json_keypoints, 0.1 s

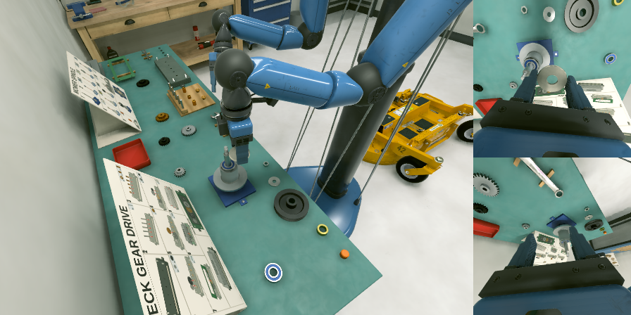R 415 -242 214, 33 47 -82, -82 57 0, 64. L 536 78 236, 1 -1 -100, 29 96 0, 55. Base. Camera 722 446 673, -29 -60 -75, -86 50 -7
{"right": {"points": [376.4, -298.4, 312.1, 450.0, -266.1, 213.5, 381.0, -218.1, 213.6]}, "left": {"points": [534.8, 79.3, 356.0, 547.1, 113.9, 235.9, 525.2, 42.7, 236.2]}, "base": [0.0, 0.0, 0.000]}

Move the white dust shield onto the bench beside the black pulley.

{"right": {"points": [376.4, -298.1, 312.2, 449.9, -265.9, 213.7, 381.0, -217.9, 213.7]}, "left": {"points": [528.9, 127.6, 321.8, 535.9, 159.3, 201.9, 522.4, 96.2, 201.8]}}
